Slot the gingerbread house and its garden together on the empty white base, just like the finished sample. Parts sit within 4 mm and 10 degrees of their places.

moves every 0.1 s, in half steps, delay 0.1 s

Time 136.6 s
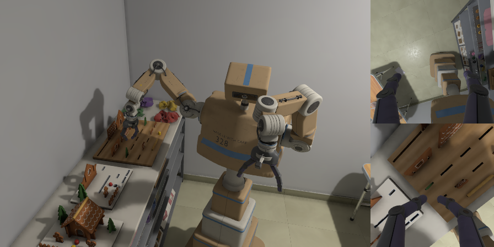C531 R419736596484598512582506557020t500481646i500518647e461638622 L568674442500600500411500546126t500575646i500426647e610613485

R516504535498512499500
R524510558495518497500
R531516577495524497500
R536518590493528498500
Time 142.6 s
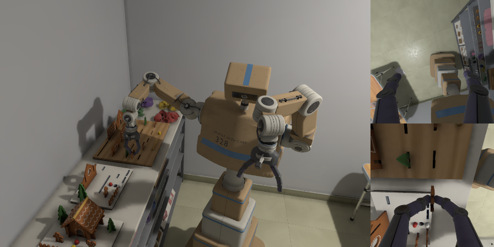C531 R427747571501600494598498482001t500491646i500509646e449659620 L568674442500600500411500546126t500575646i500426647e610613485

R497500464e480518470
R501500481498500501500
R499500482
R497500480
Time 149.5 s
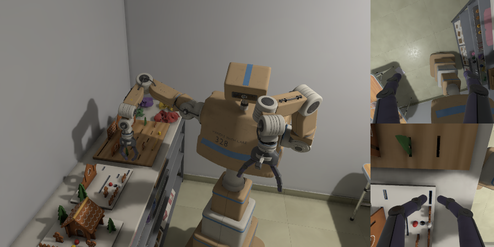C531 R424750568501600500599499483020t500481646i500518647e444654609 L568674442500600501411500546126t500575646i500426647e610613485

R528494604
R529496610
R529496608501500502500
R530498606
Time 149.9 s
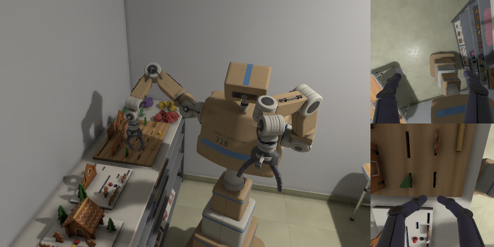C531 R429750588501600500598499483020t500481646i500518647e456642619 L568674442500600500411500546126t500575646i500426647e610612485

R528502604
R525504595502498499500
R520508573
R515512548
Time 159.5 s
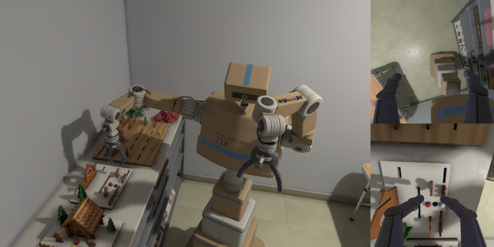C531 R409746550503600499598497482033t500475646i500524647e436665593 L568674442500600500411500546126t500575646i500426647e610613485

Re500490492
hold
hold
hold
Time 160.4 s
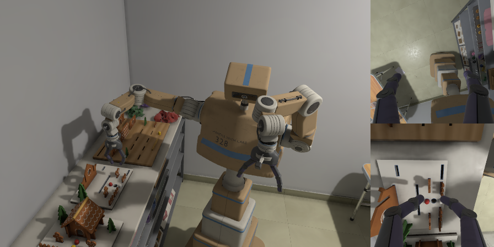C531 R410744548505600493597493477033t500475646i500524647e437665595 L568674442500600500411500546126t500575646i500426647e610613485

R501494489466536488500e510544553
R488482503467542492500
R477472516469544494500e525536562
R472466528474540496500e525524555
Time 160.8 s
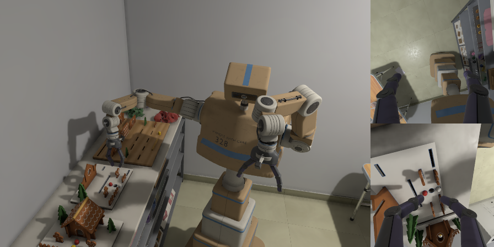C531 R410743545508594467587477455033t500475646i500524647e439675607 L568674442500600500411500546126t500575646i500426647e610613485

R473466532479534499500e525514547
R480472526486524502500e519506534
R490482515492514502500
hold
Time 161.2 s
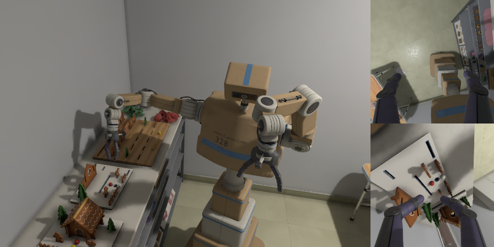C531 R403737550499588452573468440033t500475646i500524647e445679617 L568674442500600500411500546126t500575646i500426647e610613485

hold
hold
hold
hold
R506500507501500498500
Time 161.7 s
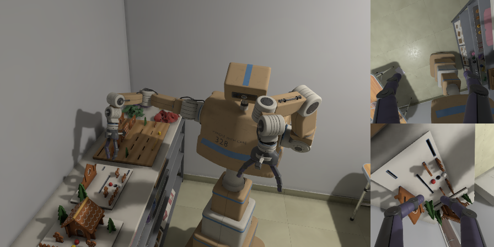C531 R403736551497587451571467438033t500475646i500524647e446679618 L568674442500600500411500546126t500575646i500426647e609613485

R512506515501502498500
R520514528503504495500e511498518
R526520543504506493500e519494526
R531522556506508492500e526488535
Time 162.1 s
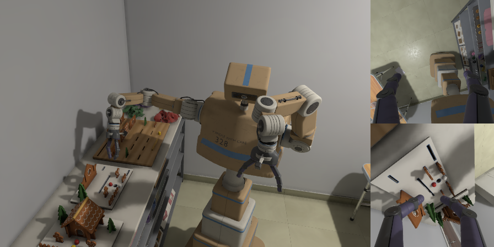C531 R405739554499588452570466437033t500475646i500524647e447680621 L568674442500600500411500546126t500575646i500426647e609613485

R538520566508510492500e533486539
R541514578511510493500e537476546
R543506584513512493500e542462541
R546496587517510493500e543446538
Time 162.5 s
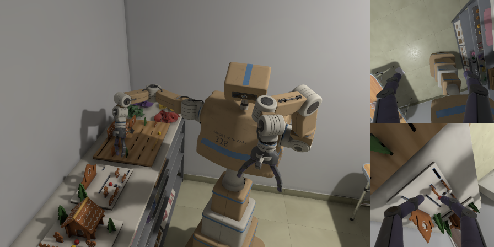C531 R412744569500591458563467430033t500475646i500524647e455676630 L568674442500600500411500546126t500575646i500426647e610613485

R548482587520508497500e545432529
R547472583522508498500e545424521
R545464575522506498500e539416506
R542460563524502498500e533412493
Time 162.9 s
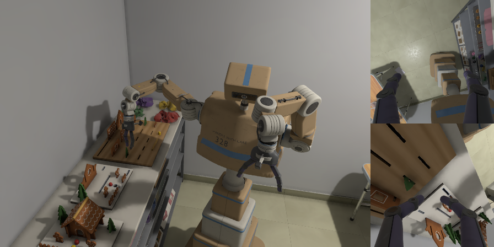C531 R421741588500596471556476421033t500475646i500524647e466662638 L568674442500600500411500546126t500575646i500426647e609613485

R539458554524500498500e529416484
R534460541522498498500e523426477
R529462532520498499500e518434473
R525468524518496497500e511446472
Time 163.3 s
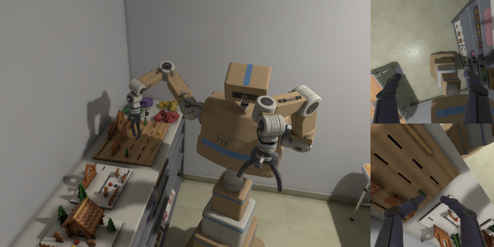C531 R429733600500599488556490418033t500475646i500524647e473644635 L568674442500600500411500546126t500575646i500426647e609613485

R521476515512496499500e506462478
R513486509508498498500e502478485
Re498490492
R503496503
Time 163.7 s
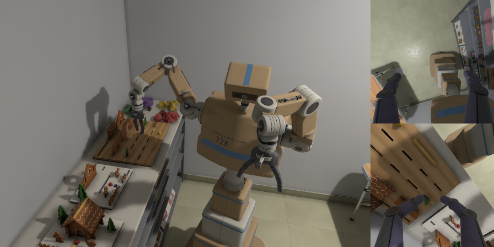C531 R433728604502600499558498418033t500475646i500524647e476635631 L568674442500600500411500546126t500575646i500426647e609613485

hold
hold
R510504514501506502500
R514512529501512502500
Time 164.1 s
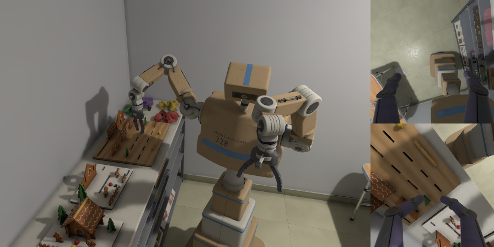C531 R433728605502600499558498418033t500475646i500524647e475634630 L568674442500600500411500546126t500575646i500426647e609613485

R515518550500518500500
R516524568500524500500
R513530581501528502500
R510534586501530502500
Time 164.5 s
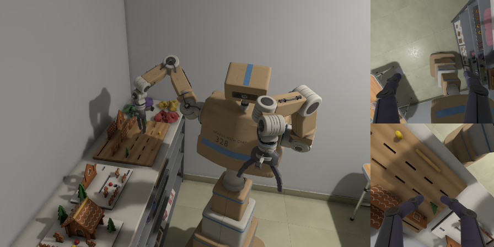C531 R435732613502600499548498412033t500475646i500524647e480637635 L568674442500600500411500546126t500575646i500426647e609613485

R517534589502532501500
R525534586502532501500
R534532574502530501500
R539528560502524501500e505476486
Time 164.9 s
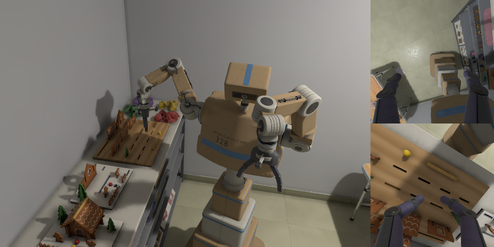C531 R439741634501600499523499403033t500475646i500524647e486642640 L568674442500600500411500546126t500575646i500426647e609613485

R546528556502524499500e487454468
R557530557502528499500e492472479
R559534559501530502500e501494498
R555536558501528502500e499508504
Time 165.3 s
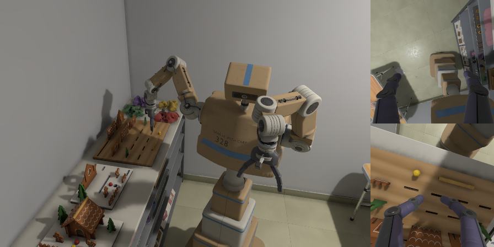C531 R448748647501600500503500400033t500475646i500524647e486637637 L568674442500600500411500546126t500575646i500426647e609613485

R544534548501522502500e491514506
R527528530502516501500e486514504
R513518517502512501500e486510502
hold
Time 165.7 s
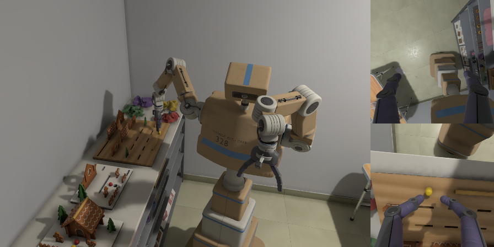C531 R457756658500600500486500401033t500475646i500524647e485639638 L568674442500600500411500546126t500575646i500426647e609613485

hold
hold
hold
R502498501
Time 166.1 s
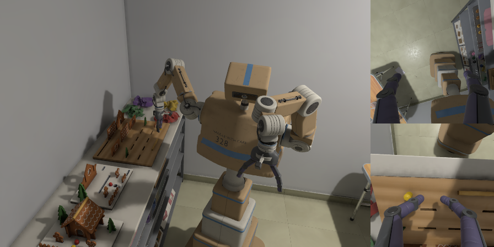C531 R458758658499600500483500401033t500475646i500524647e484639638 L568674442500600500411500546126t500575646i500426647e609613485

hold
R503496510
R502492522
R503490543
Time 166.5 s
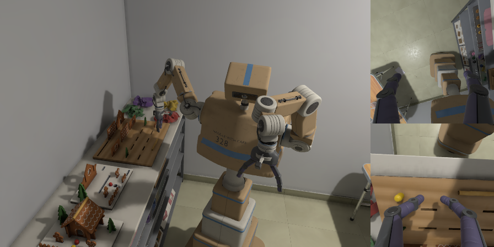C531 R458758659500600500483500401033t500475646i500524647e484640638 L568674442500600500411500546126t500575646i500426647e609613485

R504488561
R502488572
R501492574499500498500
R501500558
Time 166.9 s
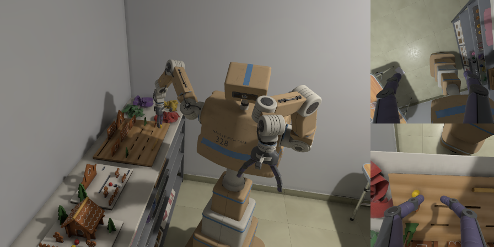C531 R458756672499600500483500401033t500475646i500524647e484643640 L568674442500600500411500546126t500575646i500426647e609613485

R502510539
R503512518
R502504508
R502498501
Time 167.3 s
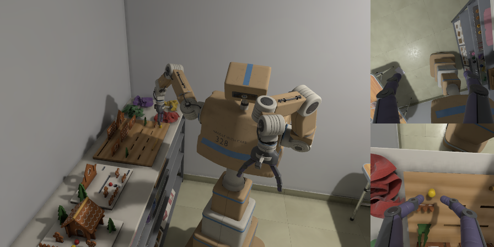C531 R457758681500600499484499401033t500475646i500524647e483649643 L568674442500600500411500546126t500575646i500426647e609613485

hold
hold
R502510499
R504524499
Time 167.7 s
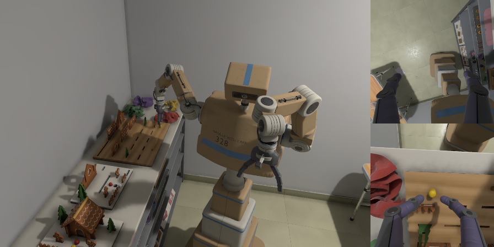C531 R457758681500600500483500401033t500475646i500524647e483649643 L568674442500600500411500546126t500575646i500426647e609613485

R502526499
R502522499
R502512499
hold
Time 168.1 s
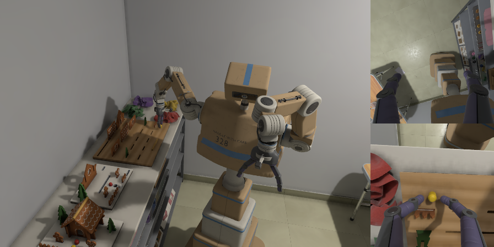C531 R457763681500600500483500401033t500475646i500524647e482653644 L568674442500600500411500546126t500575646i500426647e609613485

hold
Rt500505500i500495500
hold
Rt500505500i500495500
Rt500505500i500495500
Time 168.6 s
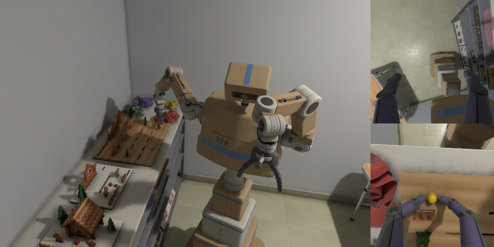C531 R457764681500600500483500401026t500478646i500522647e482654644 L568674442500600500411500546126t500575646i500426647e609613485

Rt500505500i500495500
Rt500505500i500495500
Rt500505500i500495500
Rt500501500i500497499
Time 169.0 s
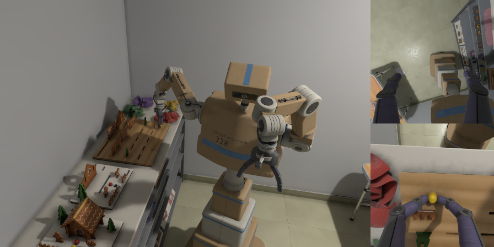C531 R457764681500600500483500401016t500484646i500517647e482654644 L568674442500600500411500546126t500575646i500426647e609613485

Rt500504498i500492497
Rt500507496i500487494
R502496499t500509496
R501482498t500509497i500487495
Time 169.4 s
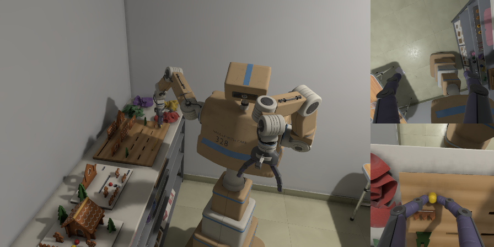C531 R457764681500600500483500401014t500484646i500515646e482654644 L568674442500600500411500546126t500575646i500426647e609613485

R499466490
R493460467
R484462440
R477470419
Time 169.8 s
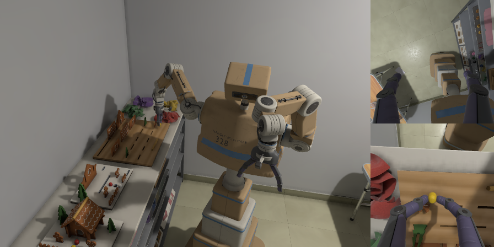C531 R456757676500600500483500401013t500485646i500515646e482648642 L568674442500600500411500546126t500575646i500426647e609613485

R471480406
R469486401
R469488401
R469492401
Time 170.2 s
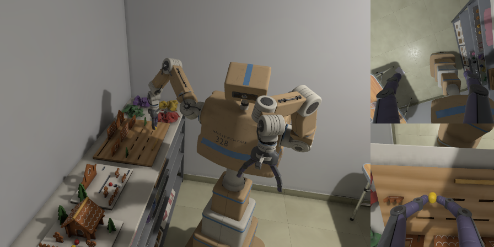C531 R449754655500600501483501401013t500485646i500515646e480638636 L568674442500600500411500546126t500575646i500426647e609613485

R469494401
R469494401
R470494402
R469494401
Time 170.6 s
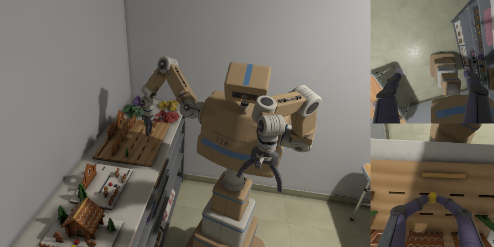C531 R442753633500600501483501401013t500485646i500515646e475635630 L568674442500600500411500546126t500575646i500426647e609613485

R469494401
R470492402
R470492402
R470494402
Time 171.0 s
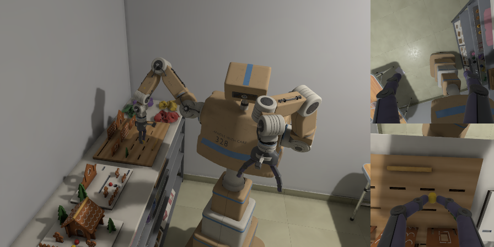C531 R435752610501600500483500401013t500485646i500515646e466635625 L568674442500600500411500546126t500575646i500426647e609613485

R470494402
R469494399
R469494401
R470494402
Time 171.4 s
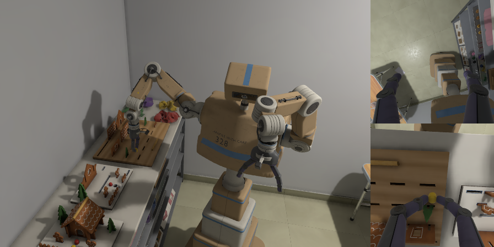C531 R428751588501600500483500401013t500485646i500515646e456640617 L568674442500600500411500546126t500575646i500426647e609613485

R469492401501502502500
R469492399e447554448
R470492402e453548440
R470494404e462528425
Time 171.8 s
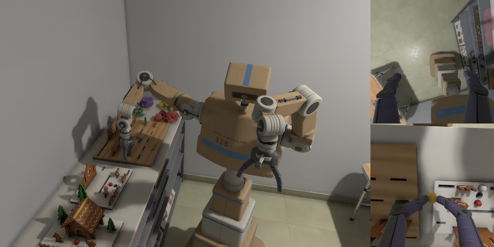C531 R421750566501600501482501402013t500485646i500515646e445650607 L568674442500600500411500546126t500575646i500426647e609613485

R471496408e474500410
R472502404e482488393
R471510400e488492385
R476524409
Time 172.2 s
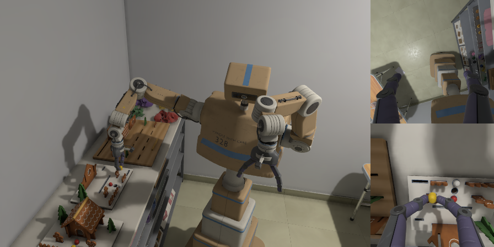C531 R414751545501600502482502402013t500485646i500515646e439652588 L568674442500600500411500546126t500575646i500426647e609613485

R480536427
R487538452
R496532478
R500518494
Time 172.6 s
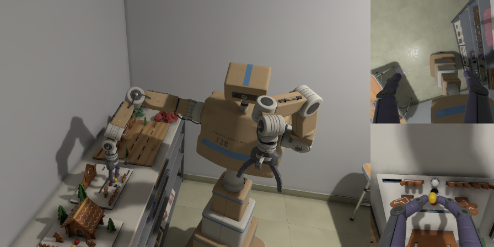C531 R410759532501600502482502402013t500485646i500515646e438656569 L568674442500600500411500546126t500575646i500426647e610613485

R501504498
R502496499498500501500
hold
hold
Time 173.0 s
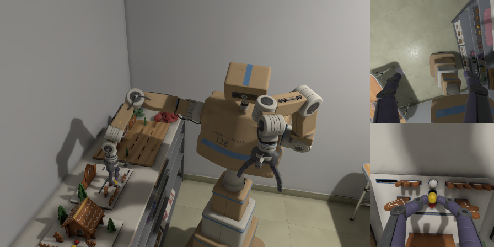C531 R410761531500600501482501402013t500485646i500515646e437657567 L568674442500600500411500546126t500575646i500426647e610613485

R502500501498500501500
R504506501
R504510501
R502508499
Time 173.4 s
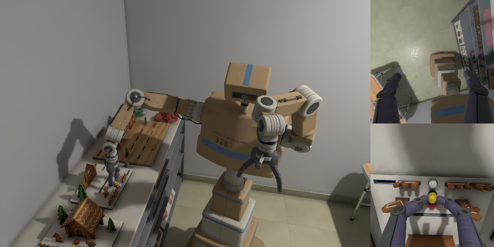C531 R410763531500600500482500402013t500485646i500515646e437658568 L568674442500600500411500546126t500575646i500426647e610613485

R502506499
R502506501
R502504501
R502502501
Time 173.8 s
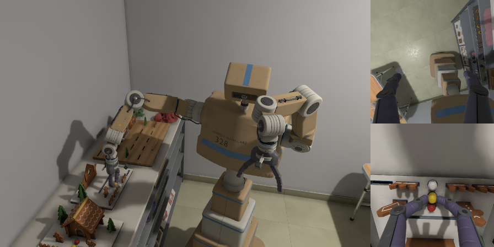C531 R410765531500600500482500402013t500485646i500515646e437660567 L568674442500600500411500546126t500575646i500426647e610613485

hold
hold
Rt500509496i500488496
hold
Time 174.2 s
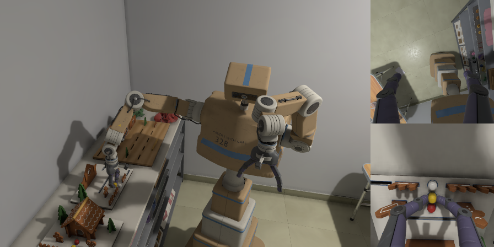C531 R410766531500600500482500402013t500485646i500515646e437660567 L568674442500600500411500546126t500575646i500426647e610613485

Rt500508497i500490497
Rt500503499i500495499
Rt500499501i500500499
Rt500496500i500502499
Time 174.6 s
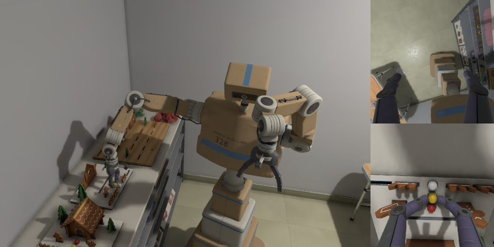C531 R410766531500600500482500402014t500485646i500516647e437660567 L568674442500600500411500546126t500575646i500426647e610613485

Rt500495500i500504499
Rt500491500i500508500
Rt500493500
Rt500496500i500504500
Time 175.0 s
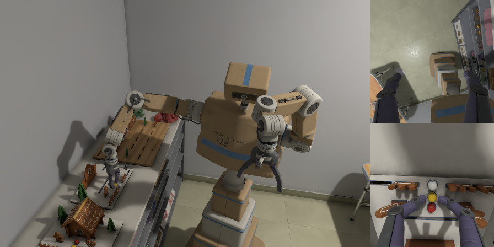C531 R409766531500600500482500402027t500478646i500521646e437660567 L568674442500600500411500546126t500575646i500426647e610613485

hold
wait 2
R504482501
R505462503500498500500
R508446514500490500500
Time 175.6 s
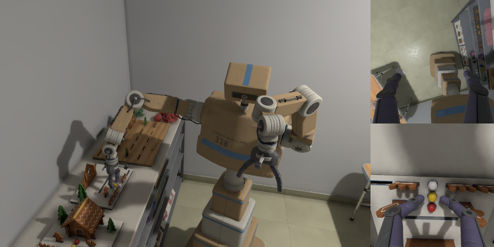C531 R410764531500600500482500402031t500475646i500523646e437659567 L568674442500600500411500546126t500575646i500426647e610613485

R514438529500482500500
R524444558500474500500
R530460583502468499500
R538474597502466499500
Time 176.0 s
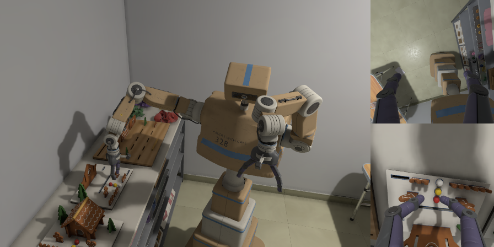C531 R412753538500600499495499400031t500475646i500523646e438652578 L568674442500600500411500546126t500575646i500426647e610613485

R539486599502466499500e516504599
R541496599502466499500e523498587
R542502603502464499500e532482574
R542504605502464499500e541464560
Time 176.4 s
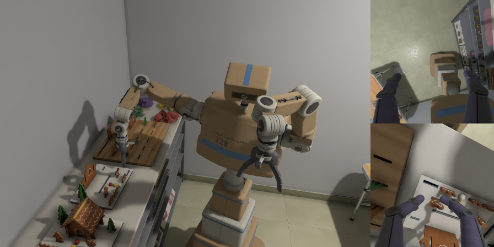C531 R420750559500600499521499402031t500475646i500523646e442651601 L568674442500600500411500546126t500575646i500426647e609613485

R545506606502466499500
R541508599502468499500
R537512592502470499500
R528514567502478499500
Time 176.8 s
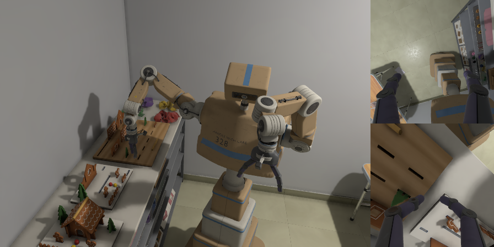C531 R428752581500600499546499411031t500475646i500523646e452642613 L568674442500600500411500546126t500575646i500426647e609613485

R518516545502484499500
R512510522500490500500
R506502507500496500500
hold
